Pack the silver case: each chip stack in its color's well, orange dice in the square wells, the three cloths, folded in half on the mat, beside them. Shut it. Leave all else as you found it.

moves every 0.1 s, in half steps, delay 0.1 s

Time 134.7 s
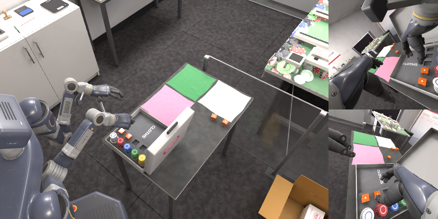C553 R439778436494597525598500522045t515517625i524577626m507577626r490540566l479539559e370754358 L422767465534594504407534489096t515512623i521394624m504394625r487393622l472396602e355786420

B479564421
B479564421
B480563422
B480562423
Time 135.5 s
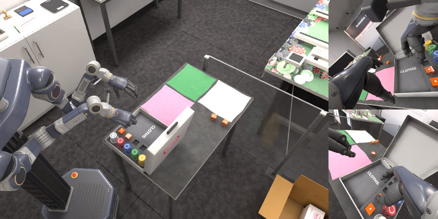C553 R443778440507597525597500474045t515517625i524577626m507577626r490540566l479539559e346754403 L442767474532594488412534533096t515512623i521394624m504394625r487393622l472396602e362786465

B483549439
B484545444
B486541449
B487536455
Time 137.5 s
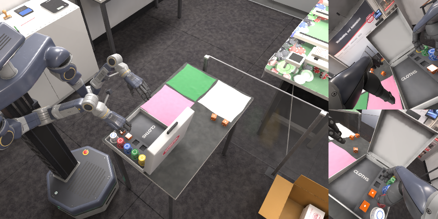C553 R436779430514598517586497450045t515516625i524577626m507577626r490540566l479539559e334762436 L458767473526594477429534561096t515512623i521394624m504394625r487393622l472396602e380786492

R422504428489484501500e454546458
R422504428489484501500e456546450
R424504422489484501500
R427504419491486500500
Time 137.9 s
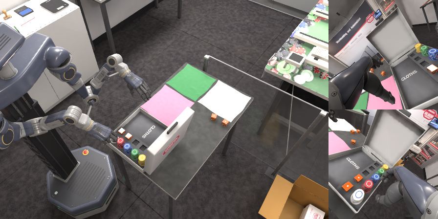C553 R420780413512599512592493461045t515516625i524577626m507577626r490540566l479539559e324773426 L458767473526594477429534561096t515512623i521394624m504394625r487393622l472396602e380786493

R432502416492488502500
R437500413494490501500e477536429
R446496408493494499500e482532426
R452494403495496498500e487520444
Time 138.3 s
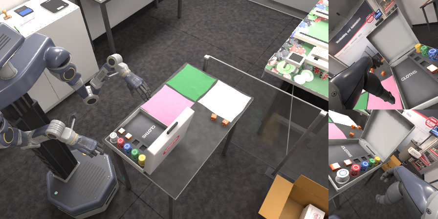C553 R405780394512599507595490471045t515516625i524577626m507577626r490540566l479539559e316782411 L458767473526594477429534561096t515512623i521394624m504394625r487393622l472396602e380786493

R458492400496498497500e497510468
R462490400495500496500e511508481
R464492399495502496500e519510477
R464492399495500496500e524514459
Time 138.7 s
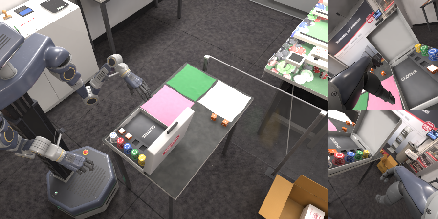C553 R396778372515599503595486473045t515516625i524577626m507577626r490540566l479539559e316785402 L458767473526594477429534561096t515512623i521394624m504394625r487393622l472396602e380786492

R464490399495500496500e521514440
R464490399495502496500e509512426
R466492398495500496500
R467492400495500496500
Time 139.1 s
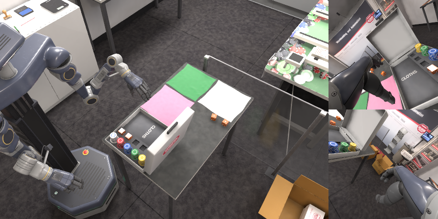C553 R389776349518598499595482473045t515516625i524577626m507577626r490540566l479539559e320788390 L458767473526594477429534561096t515512623i521394624m504394625r487393622l472396602e380786493

R465490401496500497500
R465490401495500496500e471492418
R466492398495502496500
R465492401495502496500
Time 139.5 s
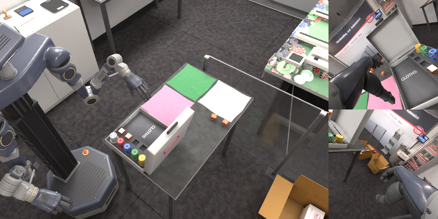C553 R382774326521598496594479474045t515516625i524577626m507577626r490540566l479539559e316788371 L458767473526594477429534561096t515512623i521394624m504394625r487393622l472396602e380786493

R469490414497500495500
R475492430497500495500
R481496447
R487496462497500499500
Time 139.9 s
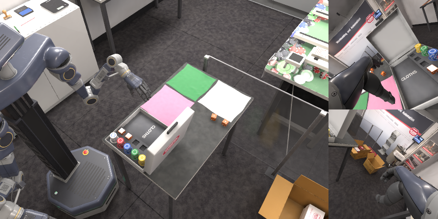C553 R376772307525597494593475474045t515516625i524577626m507577626r490540566l479539559e311785358 L458767473526594478429534561096t515512623i521394624m504394625r487393622l472396602e380786493

R493496481
hold
R498500501
hold
hold
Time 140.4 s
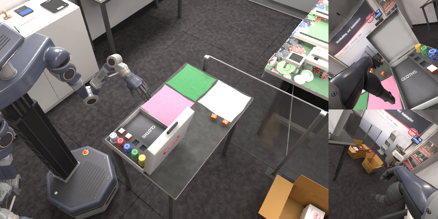C553 R374772301525597493593474474045t515516625i524577626m507577626r490540566l479539559e310783355 L458767473526594478429534561096t515512623i521394624m504394625r487393622l472396602e380786493

B500504498
B500511495
B501519491
B501527488
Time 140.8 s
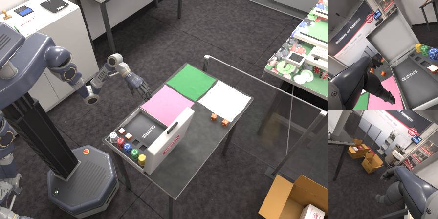C553 R374772303525597493593474473045t515516625i524577626m507577626r490540566l479539559e310783357 L459767473526594478430534562096t515512623i521394624m504394625r487393622l472396602e381786494

R502496508 B502534484
B502540481
B503546478
B503552476
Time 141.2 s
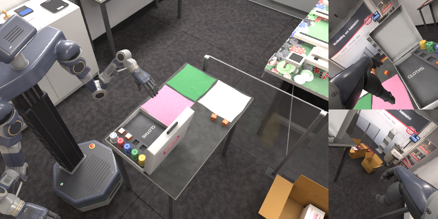C553 R375772315524597492591474469045t515516625i524577626m507577626r490540566l479539559e313783371 L469767481525594476433534566096t515512623i521394624m504394625r487393622l472396602e391786504

B503557473
B504561471
B504564470
B504566469
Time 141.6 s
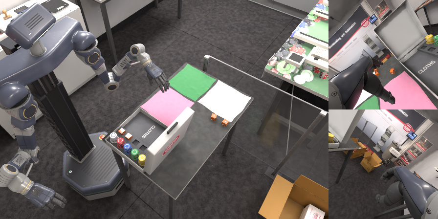C553 R377772334524597490588474461045t515516625i524577626m507577626r490540566l479539559e321783394 L486767491522594474439534571096t515512623i521394624m504394625r487393622l472396602e409786520

B504568468
B505569468
B505569468
B504568468
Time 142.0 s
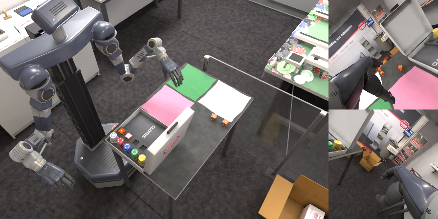C553 R383772356523597487584474452045t515516625i524577626m507577626r490540566l479539559e332783421 L506767502520594472446534577096t515512623i521394624m504394625r487393622l472396602e432786538

B504566469
B504563471
B504559472
B503555474
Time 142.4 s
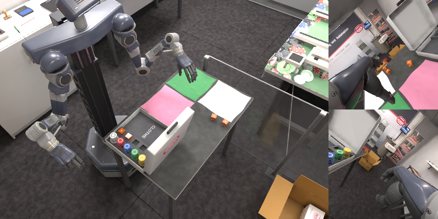C553 R390772377521597485579474444045t515516625i524577626m507577626r490540566l479539559e346783446 L527767510517594470454534582096t515512623i521394624m504394625r487393622l472396602e457786553

B503550476
B502544479
B502537482
B502531486
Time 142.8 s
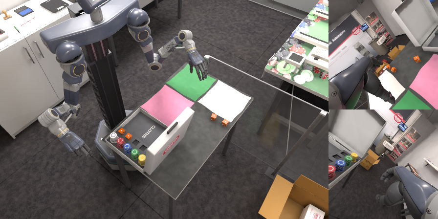C553 R397772391520597484575474439045t515516625i524577626m507577626r490540566l479539559e358783464 L542767514514594469460534585096t515512623i521394624m504394625r487393622l472396602e477786563

B501524489
B500516492
B500508496
hold
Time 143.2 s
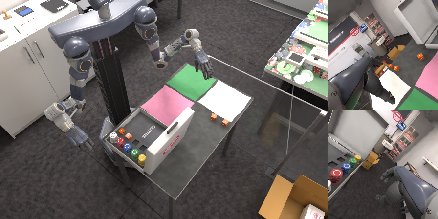C553 R400772397519597483573474437045t515516625i524577626m507577626r490540566l479539559e364783473 L549767516513594468462534586096t515512623i521394624m504394625r487393622l472396602e486786567

hold
hold
hold
hold
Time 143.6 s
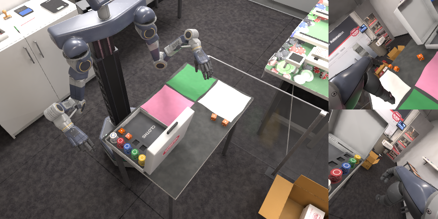C553 R399772397520597483573474437045t515516625i524577626m507577626r490540566l479539559e364783473 L549767515514594469462534586096t515512623i521394624m504394625r487393622l472396602e487786567

hold
Lr500502500
Li501500500m501500500r500520501l501508504
Li502500500r501551487l503537506
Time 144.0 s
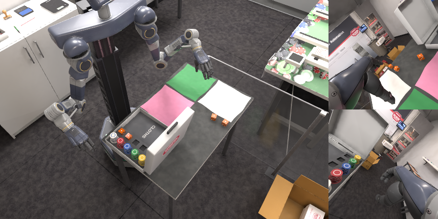C553 R399772397519597483573474437045t515516625i524577626m507577626r490540566l479539559e364783473 L549767516514594469462534586096t515512623i521394624m504394625r487395622l472396602e487786567

Li502500500m502500500r502562458l507561486
Lr502542447l506553460
Lr502515462l505527456
Ll501504474
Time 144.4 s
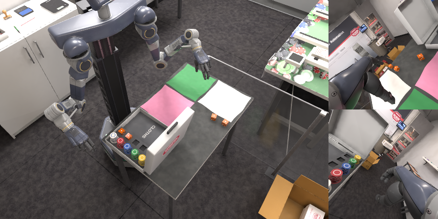C553 R399772397519597483573474437045t515516625i524577626m507577626r490540566l479539559e364783473 L549767516514594469462534586096t515512623i523394624m506394625r489460576l479461579e487786567

Ll500500491
L497500499t500499500i501501500r500500497l500499495
L495506489503502501500m500501500r500500498l500500498
L488512477504504500500t500496501i500503501m500504500r500500498l500500497
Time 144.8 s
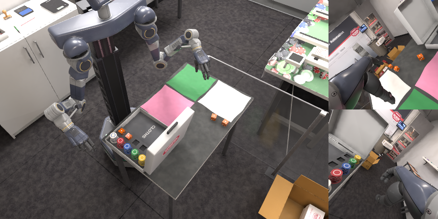C553 R399772397519597483573474437045t515516625i524577626m507577626r490540566l479539559e364783473 L549767515514594469462534586096t515512623i524395624m506394625r490460568l479461561e487786567

L482518460505506502500i500503501
L476524449508506503500t500495501i500505501m500504500
L474526446510508502500t500495501i500503501m500501500
L474526446510508502500t500489502i500505501m500504500r500499498l500499499
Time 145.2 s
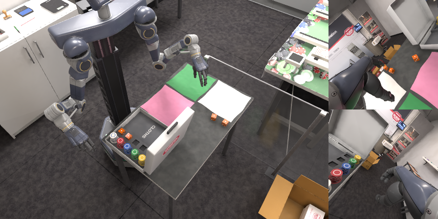C553 R399772397519597483573474437045t515516625i524577626m507577626r490540566l479539559e364783473 L544772505511596474466528590093t515507624i524400626m506398625r490460567l479461560e486786565

L474526446508508503500t500496500i500504500m500505500r500500499l500499500
L474526446508508503500t500497499i500503499m500505500
L476528445508508503500t500500499i500501499m500505500l500500501
L476528445508508503500t500497500i500503500m500505500
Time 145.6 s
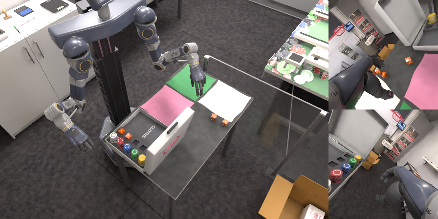C553 R399772397519597483573474437045t515516625i524577626m507577626r490540566l479539559e364783473 L539778493507598480471521594082t515500624i524404626m506403625r490460566l478460559e487786563

L474526446510508502500t500496500i500505500m500505500
L474526446510508502500t500495500i500505500m500505500
L474526446507508501500t500496500i500504500m500505500
L474526446508506503500t500496500i500505500m500505500
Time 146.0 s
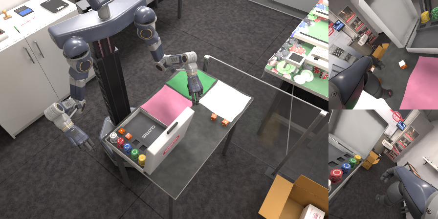C553 R399772397519597483573474437045t515516625i524577626m507577626r490540566l479539559e364783473 L534785480504599488477513596071t515496624i524409625m506410625r490460566l478461560e491785560

L476526445508506503500t500496500i500505500m500505500e533488485
L474528446508508503500t500496500i500504500m500505500e534488483
L475530448508508503500t500496500i500505500m500505500e531488477
L475530448508508503500t500496500i500505500m500505500
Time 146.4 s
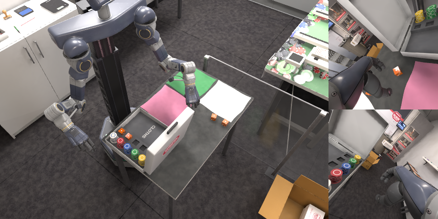C553 R399772397520597483573474437045t515516625i524577626m507577626r490540566l479539559e364783474 L528791468501600495482505598061t515491624i524415625m506416625r490460566l478461560e498783557

L478532453507506501500t500496500i500505500m500505500
L483534462504506500500t500496500i500504500
L490534480t500498500i500501500m500501500
L495530496t500491499i500505499m500505499r500499499l501500498
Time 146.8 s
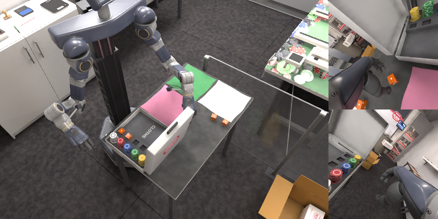C553 R399772397519597483573474437045t515516625i524577626m507577626r490540566l479539559e364783473 L524799458500600500487500599051t515487624i524421625m506421625r490460566l478461560e502781551

L499518503500500500500t500498500i500502500m500501500r500499500l501500500
Lt500492499i500505499m500504499r500500499l500500499
Lt500503500i500498500m500498500r500500501l500500501
hold
L498500501t500503501i500498501m500498501
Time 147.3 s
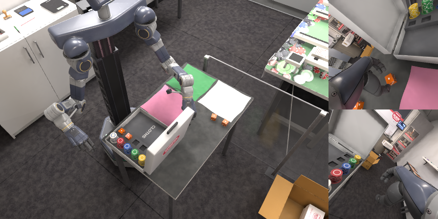C553 R399772397520597483573474437045t515516625i524577626m507577626r490540566l479539559e364783473 L524802458500600500487500599041t515480624i524425625m506424625r490460565l479461559e501781552

L498510501
L496520500
L496524500
L496524502
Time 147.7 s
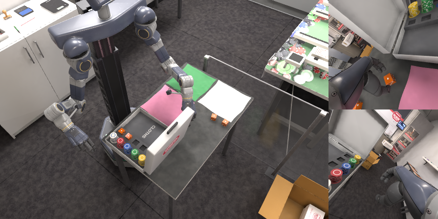C553 R399772397520597483573474437045t515516625i524577626m507577626r490540566l479539559e364783473 L523805458500600500487500599046t515484625i524422626m506422625r490460566l479461560e500782552

L499520503
L501516502
hold
hold
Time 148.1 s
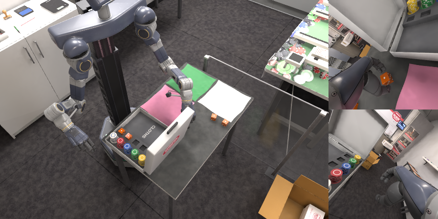C553 R399772397520597483573474437045t515516625i524577626m507577626r490540566l479539559e364783473 L523810458500600500487500599046t515483625i524423626m506422625r490460566l479461560e497783553

hold
Lt500494500i500506500m500505500
hold
Lt500494500i500506500m500505500
Lt500495500i500506500m500505500
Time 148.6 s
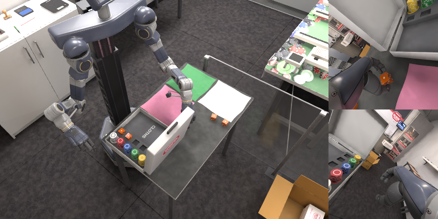C553 R399772397520597483573474437045t515516625i524577626m507577626r490540566l479539559e364783473 L523810457500600500487500599038t515479625i524427626m506426625r490460566l479461560e497783553

Lt500495500i500506500m500505500
Lt500495500i500506500m500505500
Lt500497500i500502500m500505500
Lt500499499m500506499
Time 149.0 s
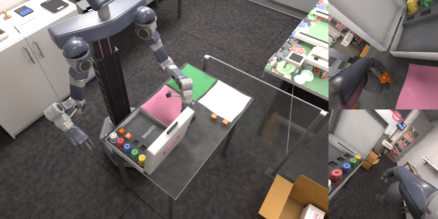C553 R399772397520597483573474437045t515516625i524577626m507577626r490540566l479539559e364783473 L523810457500600500487500599028t515475625i524433626m506431626r490460566l479461560e497783553

Lt500493498i500505499m500502499l500500499
Lt501487497i499507498m500503498r500500497l500500498
Lt501481495i499509497m500505497l500500497
Lt501483496
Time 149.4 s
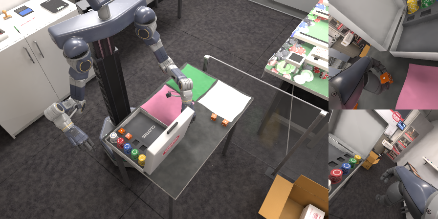C553 R399772397520597483573474437045t515516625i524577626m507577626r490540566l479539559e364783473 L523810457500600500487500599026t515475625i524434626m506433625r490460565l479460559e497783553

Lm500506498r500500497l501499498
Lt502484496l501499498
Lr499500497l501499498
hold
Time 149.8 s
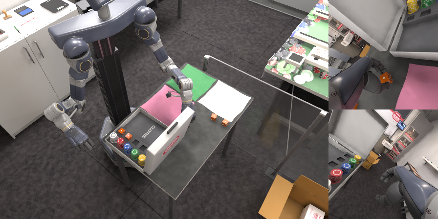C553 R399772397520597483573474437045t515516625i524577626m507577626r490540566l479539559e364783473 L523810457500600500487500599025t515474624i524434625m506433625r491460562l479460556e497783553

Lr500500497l500500498
L499488503
L497468504r500499497l500500498
L486444503
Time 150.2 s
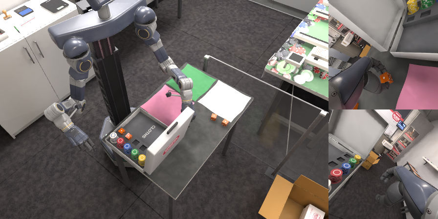C553 R399772397520597483573474437045t515516625i524577626m507577626r490540566l479539559e364783473 L523808458500600500487500599025t515474624i524434625m506433625r490460558l479459553e498783552

L468428503t503484496l500499498
L445434499
L420458494r500499499e502496486
L405478490e493500486
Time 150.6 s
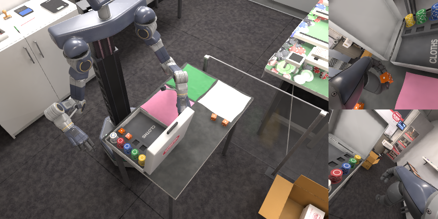C553 R399772397520597483573474437045t515516625i524577626m507577626r490540566l479539559e364783473 L514794457501600500487500599025t515474625i524434625m506433625r490459557l478458551e500781550

L402486489e488504481
L402488485501494502500e491502473
L405488477501486502500e495496460
L412490469500480500500e499488446
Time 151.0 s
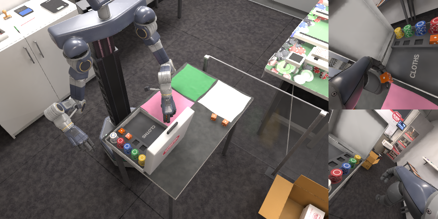C553 R399772397520597483573474437045t515516625i524577626m507577626r490540566l479539559e364783474 L492791453500600500484500599025t516474625i524434625m506433625r490458556l478458551e498782545

L424490462500470500500e500484435
L435492461500466500500e496478426
L441492460499464498500
L446492460497464499500
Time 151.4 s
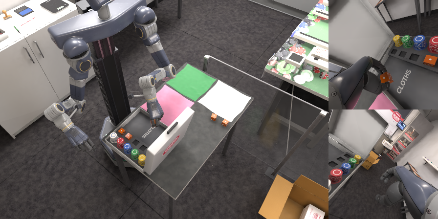C553 R399772397519597483573474437045t515516625i524577626m507577626r490540566l479539559e364783474 L476790445501600501462499593025t516474625i524434625m506433625r490458556l478458551e498778531

L449492461498464501500
L449492461500464500500
L449492461499464498500
L448498459499464498500
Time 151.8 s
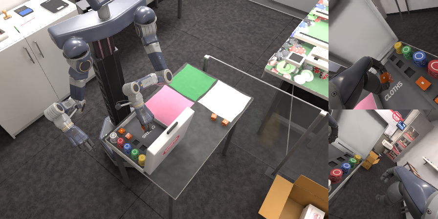C553 R399772397519597483573474437045t515516625i524577626m507577626r490540566l479539559e364783474 L464788435501600501438500578025t516474625i524434625m506433625r490458556l478458551e491772514

L445508459500466500500
L453526466500472500500
L468546478498482501500
L483550489498492501500
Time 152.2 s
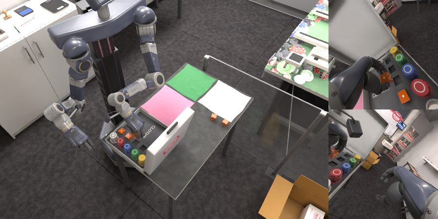C553 R399772397520597483573474437045t515516625i524577626m507577626r490540566l479539559e364783474 L453793426502600502421500561025t516474625i524434625m506433625r490458556l478458551e479764502

L493542495
L497526499
L500510500
L501502502e505496497
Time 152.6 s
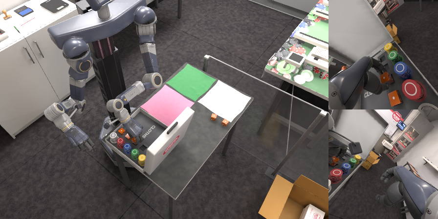C553 R399772397520597483573474437045t515516625i524577626m507577626r490540566l479539559e364783474 L452801424501600501420500560025t516474625i524434625m506433625r490458556l478458551e476765502

hold
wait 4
L500498504
hold
hold
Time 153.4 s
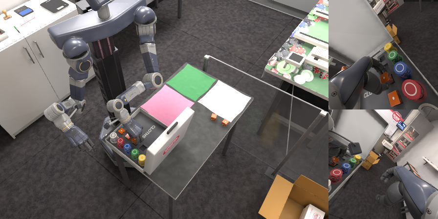C553 R399772397520597483573474437045t515516625i524577626m507577626r490540566l479539559e364783474 L452801424501600501420500560025t516474625i524434625m506433625r490458556l478458551e477765502

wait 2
L501502502
L501504502500502500500
L499504503
L499506503
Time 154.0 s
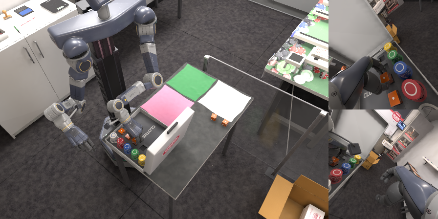C553 R399772397520597483573474437045t515516625i524577626m507577626r490540566l479539559e364783474 L452801424501600501420500560025t516474625i524434625m506433625r490458556l478458551e477765502

L499506503
L499506503
L501506502
L501504502
